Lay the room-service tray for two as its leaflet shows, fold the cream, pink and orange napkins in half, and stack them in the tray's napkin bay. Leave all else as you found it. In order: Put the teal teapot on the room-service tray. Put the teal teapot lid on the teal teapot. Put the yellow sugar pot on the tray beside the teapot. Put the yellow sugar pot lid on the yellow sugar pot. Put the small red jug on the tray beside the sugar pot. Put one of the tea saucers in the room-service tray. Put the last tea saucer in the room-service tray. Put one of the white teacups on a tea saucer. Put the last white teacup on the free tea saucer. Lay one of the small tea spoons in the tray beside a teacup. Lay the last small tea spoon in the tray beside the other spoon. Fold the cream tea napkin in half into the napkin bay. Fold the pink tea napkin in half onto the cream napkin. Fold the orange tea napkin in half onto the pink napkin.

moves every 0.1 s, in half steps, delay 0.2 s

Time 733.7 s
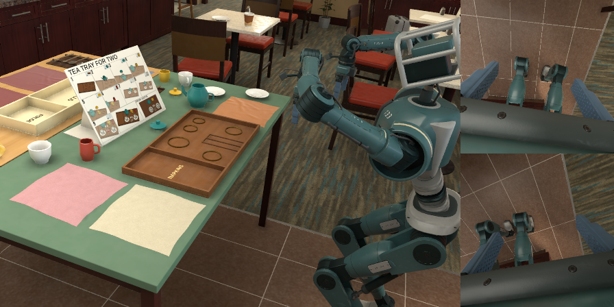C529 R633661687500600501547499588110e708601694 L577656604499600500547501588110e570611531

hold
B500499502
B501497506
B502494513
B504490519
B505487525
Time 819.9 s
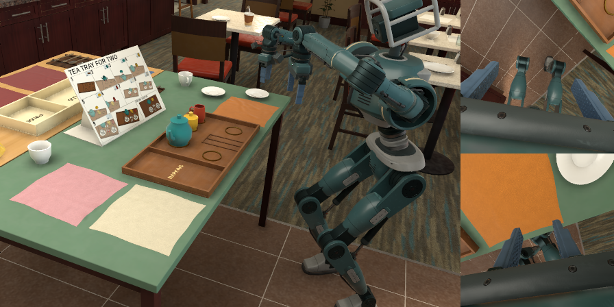C529 R560666725500600500551500586046e614630766 L571638609500600499489501599110e606593543

hold
hold
hold
hold
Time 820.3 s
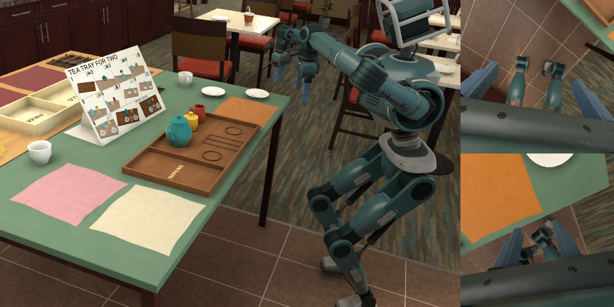C529 R571666729500600500556500583046e633630767 L576638612500600499495501600110e607593546

hold
hold
R501502504497502504500
R502504511495506507497
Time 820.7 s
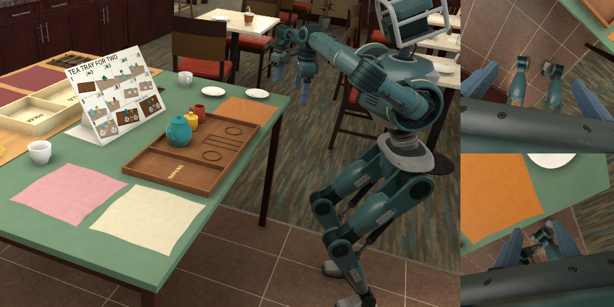C529 R571666729500600500556500583046e632630767 L576638612500600499495501600110e607593546

R506504522492512511500
R507506528489516516500
R506510532488520520500
R507510536486522522496
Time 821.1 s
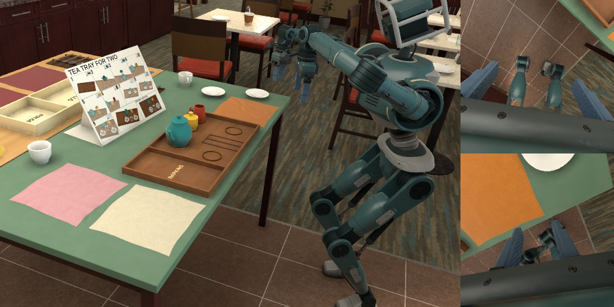C529 R572667732493600495561508579043e638630769 L576638612500600499495501600110e607593546

R507508538484522521500
R507508538486522522500
R507508538486522522500
R509508538486522522496
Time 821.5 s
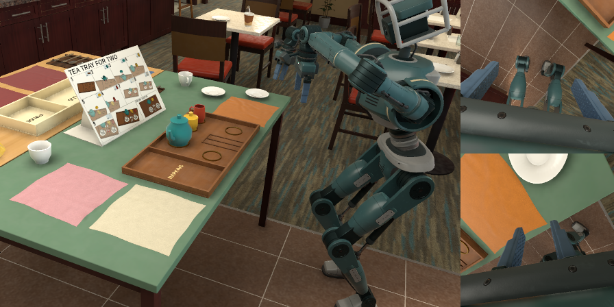C529 R573669741474595486571529564039e658625773 L576638612500600499495501600110e607593546

R509508538486520522500
R507508538486520522500
R506508540484522521500
R509506538484522521497
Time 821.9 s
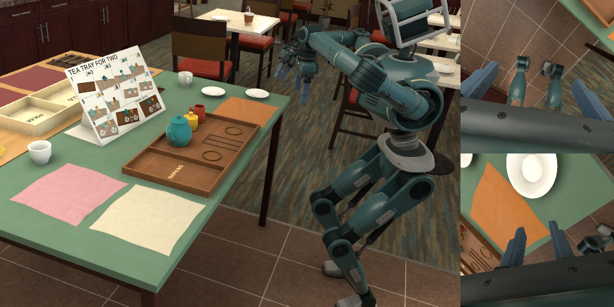C529 R575671748458589481574545550035e670622773 L576638612500600499495501600110e607593546

R507506538486522522500
R505508536486522522500
R504510533486522522500e537506489
R504512531486520522497
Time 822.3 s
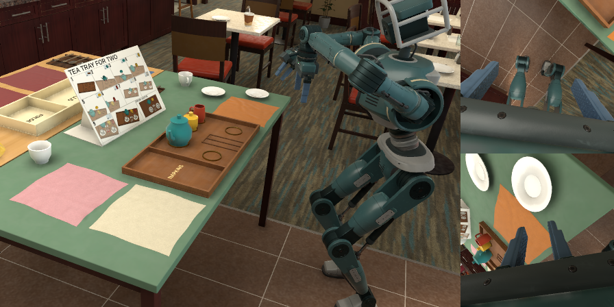C529 R576672758439577480571564529032e684618770 L576638612500600499495501600110e607593546

R502528533490512520500
R499544535495504517500
R497542526497500514500
R497530514498500510500
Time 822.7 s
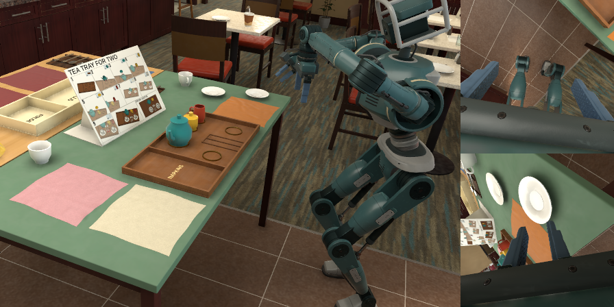C529 R577678765427565480563576517029e689622768 L576638612500600499495501600110e607593546

R499514506
R500504500
hold
hold
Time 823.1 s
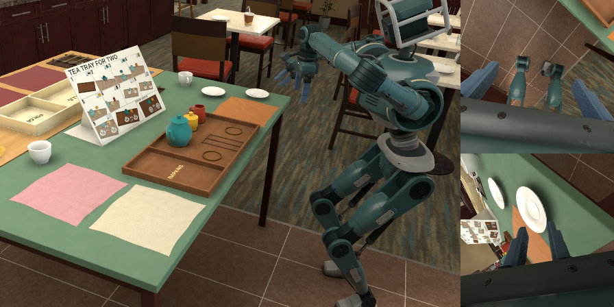C529 R576682767424561479559579516029e689626768 L576638612500600499495501600110e607593546

hold
hold
R498500500
hold
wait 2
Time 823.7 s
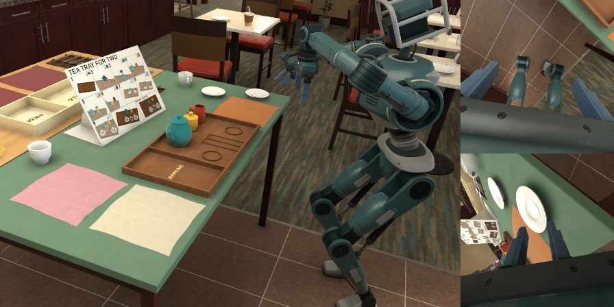C529 R576682767424562479560579516029e688625769 L576638612500600499495501600110e607593546

R496504499500500502500
R493510496
R487518495499500504500
R481526492498500508500
R476530489498500508500
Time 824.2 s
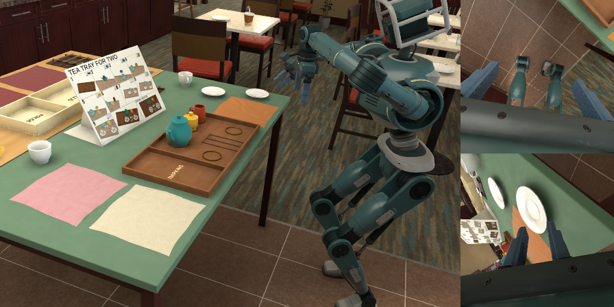C529 R575684766423561479559579516029e687627769 L576638612500600499495501600110e607593546

R474530489499500506500
R471526490499500504500
R473522493
R478516496
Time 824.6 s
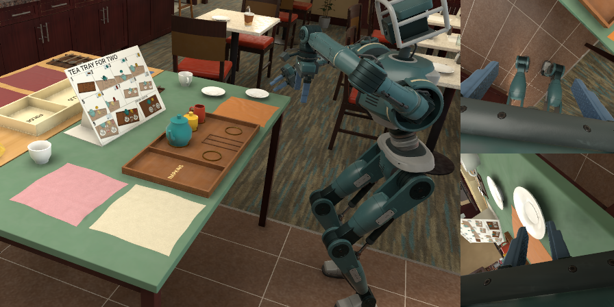C529 R570690764420557479555582515029e683630770 L576638612500600499495501600110e607593546

R486510497
hold
R498500500
hold
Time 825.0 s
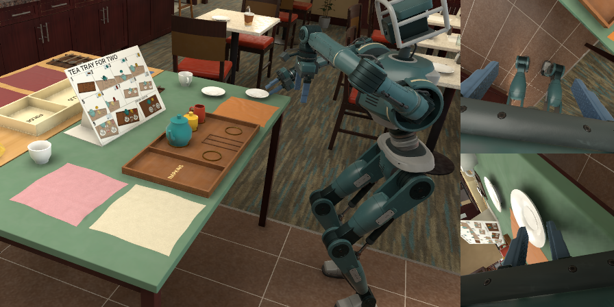C529 R565693763420556478554583515029e677631772 L576638612500600499495501600110e607593546

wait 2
R498502500
R494504499
R492506498
R492506498
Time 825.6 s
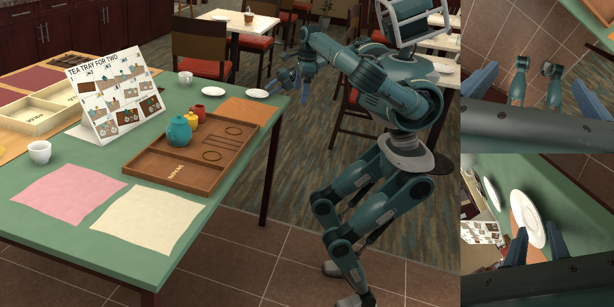C529 R565694763420556478554583515029e676631772 L576638612500600499495501600110e607593546

R495504497
R495504497
R495506497
R500500500
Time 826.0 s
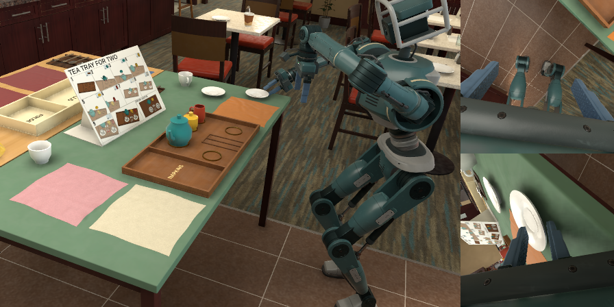C529 R563694762420556479554583515029e675631772 L576638612500600499495501600110e607593546

hold
hold
hold
hold
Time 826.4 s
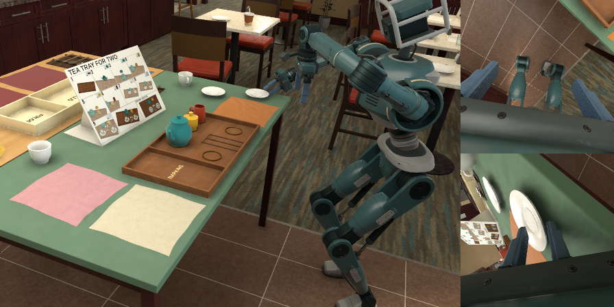C529 R563694762420556479554583515029e675631772 L576638612500600499495501600110e607593546

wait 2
R496500499
R494500499
R494500499
R496500499
R496502499
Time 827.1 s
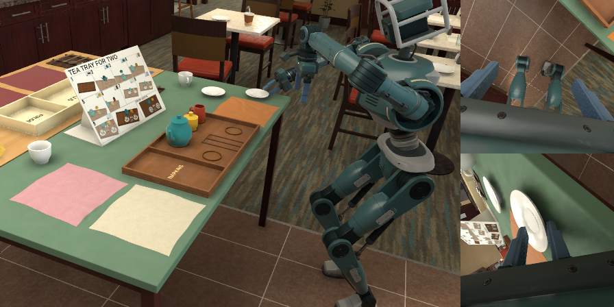C529 R563694762420556478554583515029e674631772 L576638612500600499495501600110e607593546

hold
R496504499
hold
R500500500
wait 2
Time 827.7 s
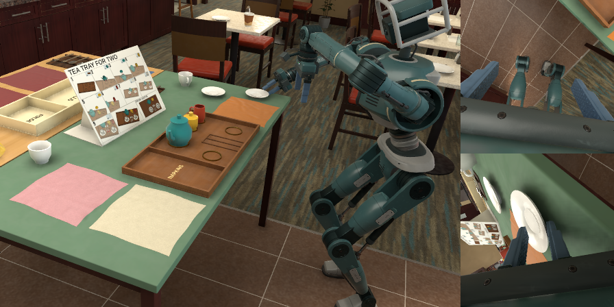C529 R562694762420556479554583515029e674631772 L576638612500600499495501600110e607593546

hold
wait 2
R500502500500500500471
hold
hold
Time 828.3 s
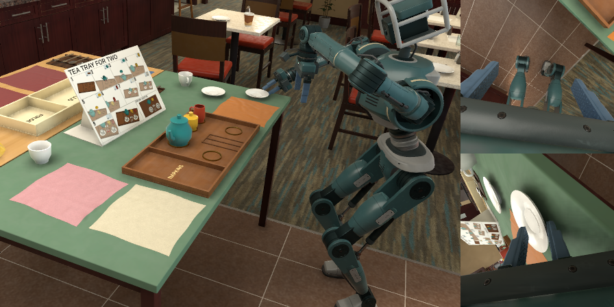C529 R562695762420556478554583515024e674631772 L576638612500600499495501600110e607593546

hold
hold
hold
hold
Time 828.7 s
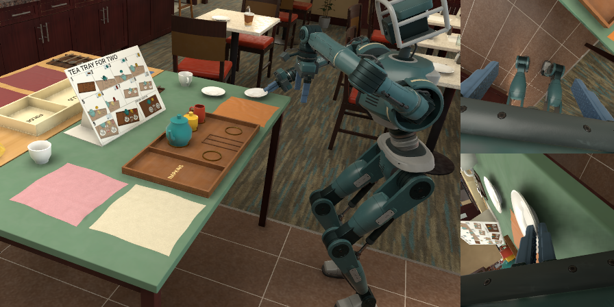C529 R562694762420555479553583515005e674631772 L576638612500600499495501600110e607593546

hold
R502502500
R502498500
R502494500
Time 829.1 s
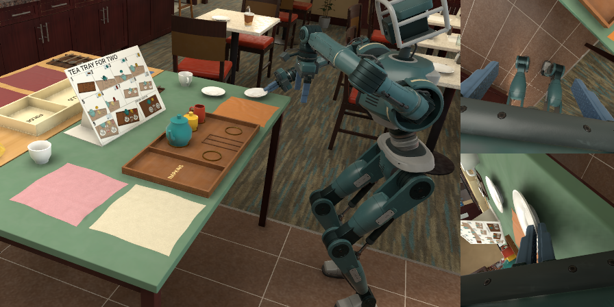C529 R562694762419555479553584514005e674631772 L576638612500600499495501600110e607593546

R504492501
R504488501
R502486500
R500488502
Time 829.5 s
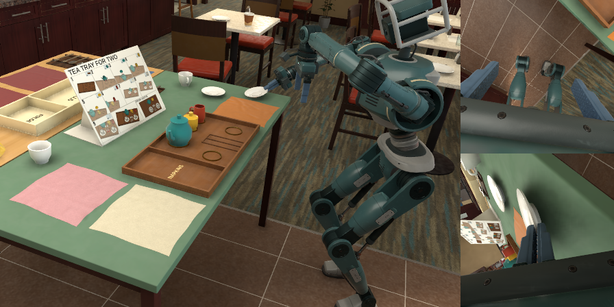C529 R562691762420556478554583515003e674630772 L576638612500600499495501600110e607593546

hold
hold
hold
R500492498
R499484494
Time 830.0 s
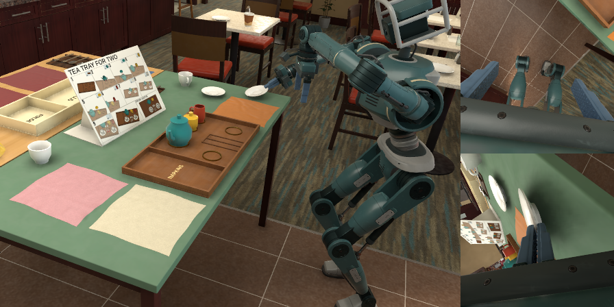C529 R562690762420556479554583515003e675629772 L576638612500600499495501600110e607593546

R498472491
R498462487
R494452478
R491448465
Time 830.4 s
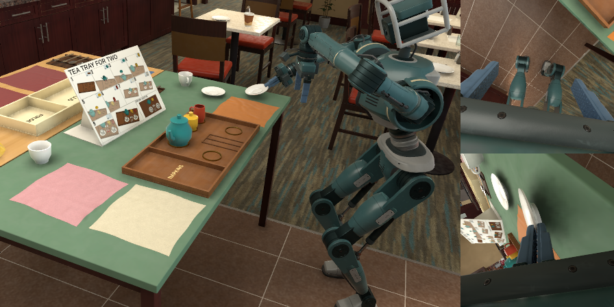C529 R562686761420556479554583515003e675627772 L576638612500600499495501600110e607593546

R484460448500494502500
R476474434500490502500
R474486427500488500500
R474494425500488500500
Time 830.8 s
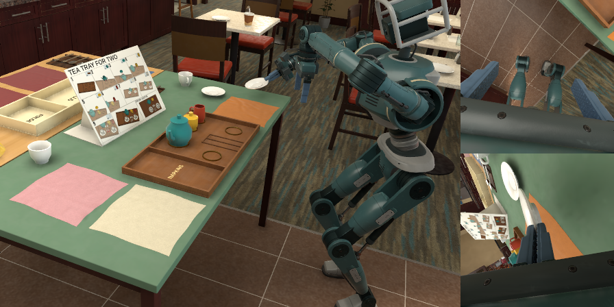C529 R560677754420556477554583516003e675623772 L576638612500600499495501600110e607593546

R472498425498490502500
R472498425498490500500
R472498423500490500500
R474500425500490500500
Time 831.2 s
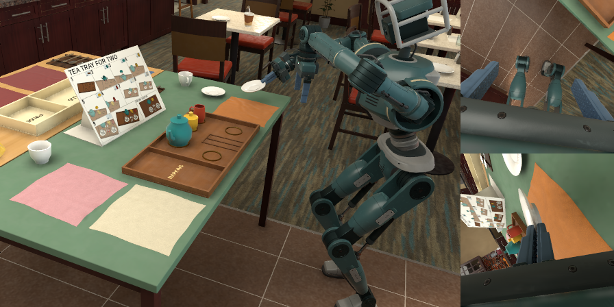C529 R554675736423556470552583520003e664625773 L576638612500600499495501600110e607593546

R474498425500488500500
R474498425500488502500
R474498425500490502500
R474498425500490500500
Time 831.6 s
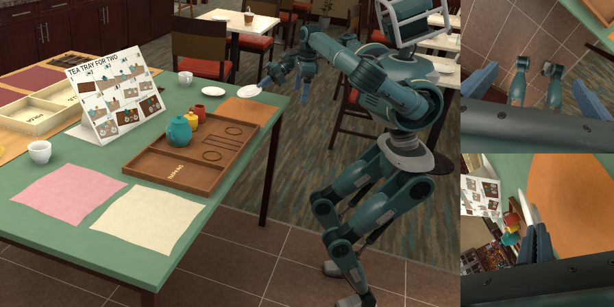C529 R548675719426557463551582525003e652629773 L576638612500600499495501600110e607593546

R474498427500490500500
R474498427500490500500e438512484
R474498425500490500500e435508479
R474498425500488500500
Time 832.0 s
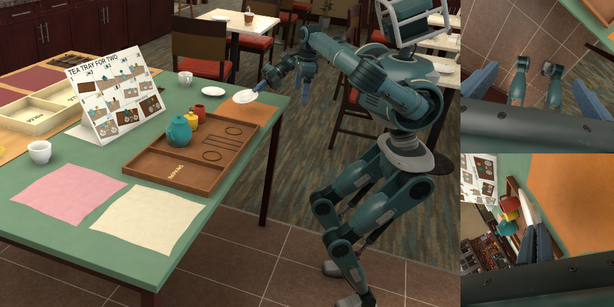C529 R542675703429557458549582529003e639633769 L576638612500600499495501600110e607593546

R474500425500488500500
R474498427500490502500
R474498427500490502500
R474500425500490500500
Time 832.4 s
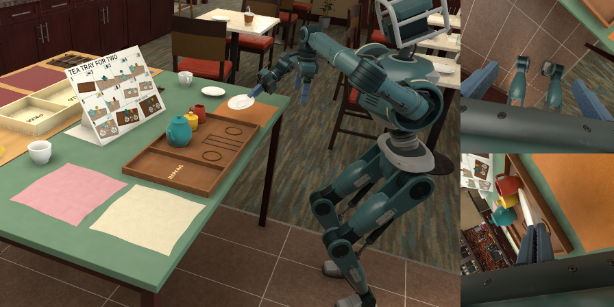C529 R537675688433557453547582533003e628635765 L576638612500600499495501600110e607593546

R474498425500490500500
R476498426500488500500
R476498428500488500500
R474498427500490502500
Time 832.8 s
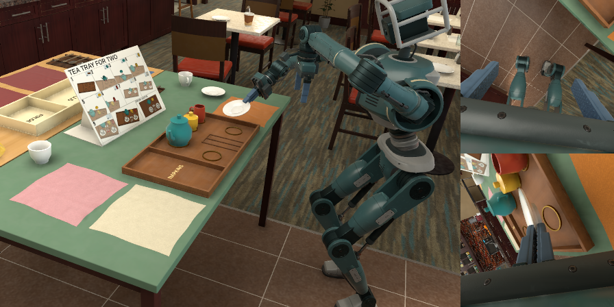C529 R531674670437557447544582537003e612639754 L576638612500600499495501600110e607593546

R474496425498490502500e451500449
R476496426498490500500
R476498428500490500500
R474500427500490500500
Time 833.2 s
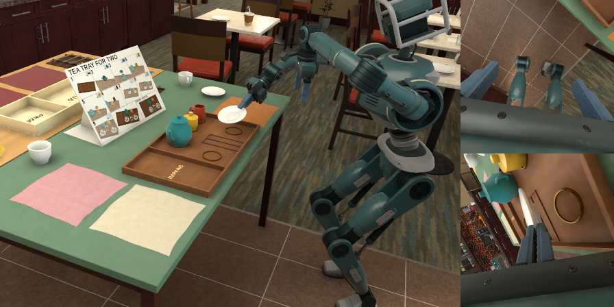C529 R526674655441557443541582540003e604639746 L576638612500600499495501600110e607593546

R474498427500490502500
R476498428500490502500
R476498428500488500500
R474500427500488500500
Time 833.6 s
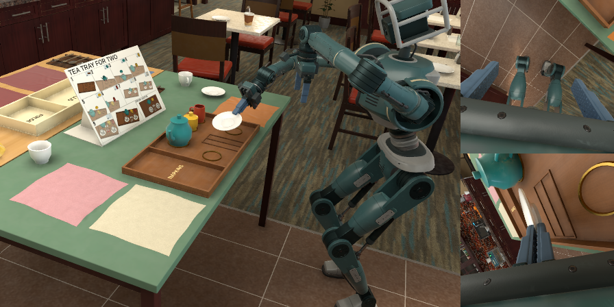C529 R520674639446557438538582543003e595640733 L576638612500600499495501600110e607593546

R474504427500490500500
R473510429500492502500
R474516436
R474522444
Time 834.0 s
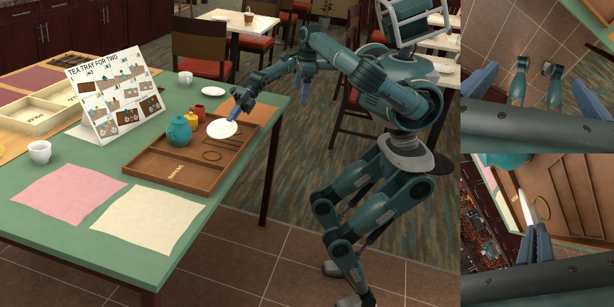C529 R515675623452558434534582546003e588640717 L576638612500600499495501600110e607593546

R476524456500500500500
R480520466
R488514477
R493510486
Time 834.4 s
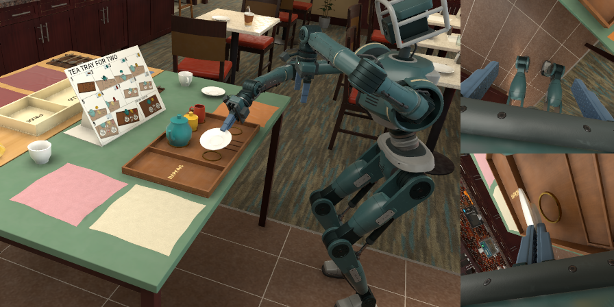C529 R509679610453558433533582547003e586643702 L576638612500600499495501600110e607593546

hold
hold
R500500500
hold
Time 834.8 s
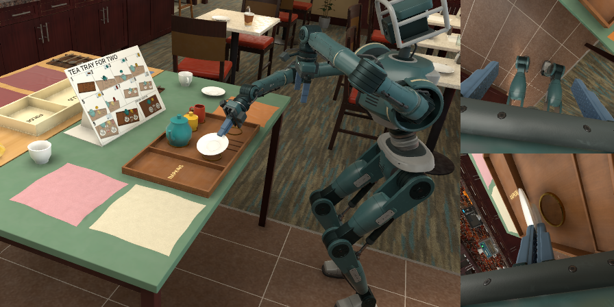C529 R507682607453558433533582547003e586644696 L576638612500600499495501600110e607593546

hold
R498502500
R496506499
R496510497
R496510497498500500500
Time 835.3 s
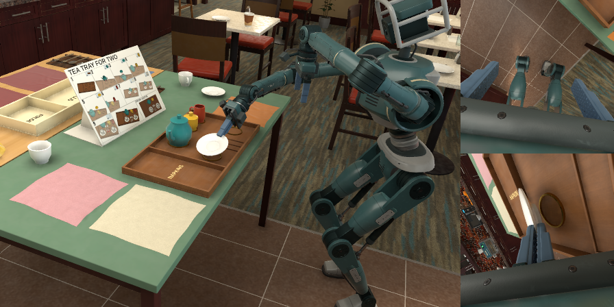C529 R507683606453558433533582547003e586645695 L576638612500600499495501600110e607593546

R496510497
R498510500
R498510500
R498510500
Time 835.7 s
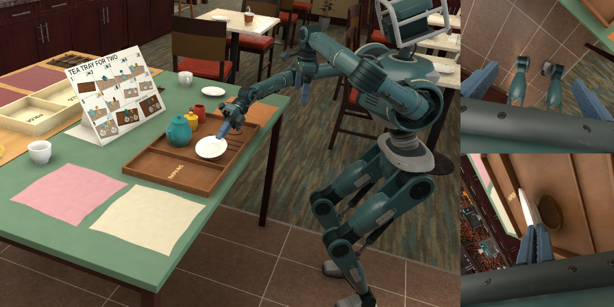C529 R506685606453557433533582547003e587646694 L576638612500600499495501600110e607593546

R500510498
R500510500
R500510502
R500506500
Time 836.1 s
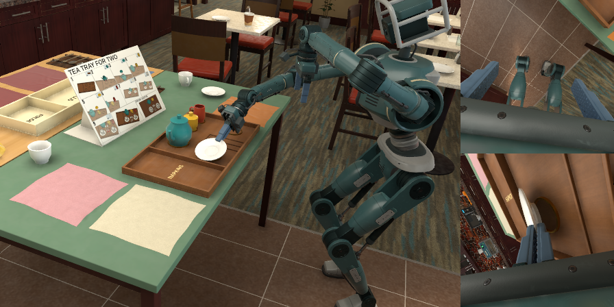C529 R506687606453557433533582547003e587648693 L576638612500600499495501600110e607593546

R500504500
R500506500
R500500500
hold
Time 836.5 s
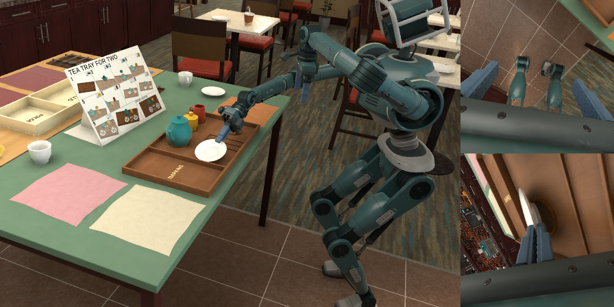C529 R506688606453557433533582547003e587648693 L576638612500600499495501600110e607593546

hold
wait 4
R502498502
hold
R502500502
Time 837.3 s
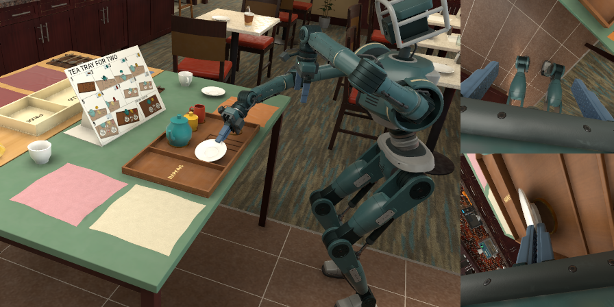C529 R506688606453557433533582547003e587648693 L576638612500600499495501600110e607593546

R502502502
R500504502
R500504500
R500504498
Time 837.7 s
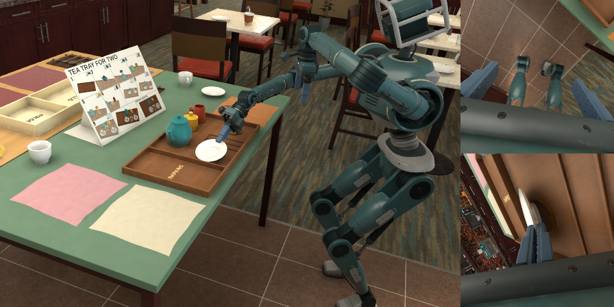C529 R506689607453557433533582547003e587648694 L576638612500600499495501600110e607593546

R500504500
R500506500
hold
R500500500
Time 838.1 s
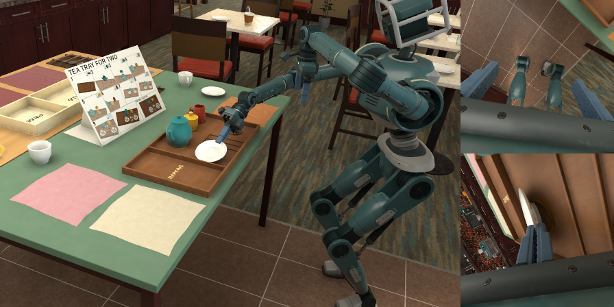C529 R506689607453557433533582546003e587649694 L576638612500600499495501600110e607593546

hold
hold
hold
hold
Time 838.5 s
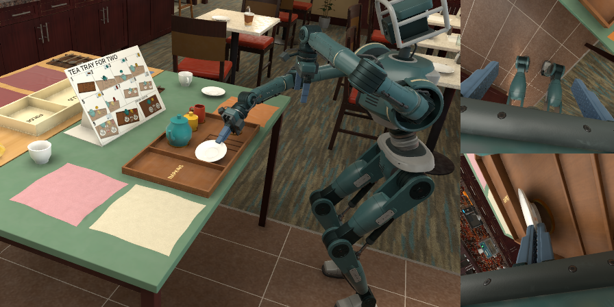C529 R506689607453557433533582547003e587649693 L576638612500600499495501600110e607593546

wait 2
R502506502
R503510505
R503512505
R503514505
R503516505
